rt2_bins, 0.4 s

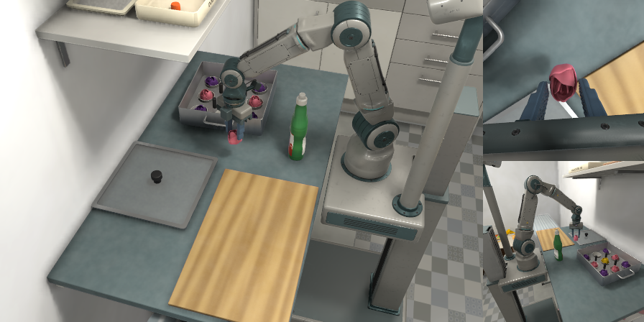R 487 84 1101, 0 1 -100, -86 51 0, 40. Base. Camera 157 1192 2118, 19 -68 -70, -96 -26 0

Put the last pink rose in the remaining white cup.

0 163 59 128 128 128 128 164 128 128 128
